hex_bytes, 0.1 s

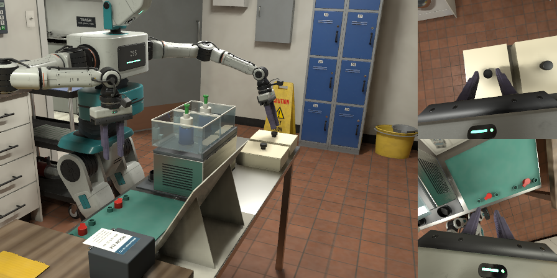R -304 501 1304, 0 100 1, -78 1 -62, 40. L 338 569 1934, 32 94 -14, -39 0 -92, 50. Base. Camera 687, 1 32 95, 100 -3 0

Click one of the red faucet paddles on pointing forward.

8B690F8927F48058AEB078008008008008008009C4800800800
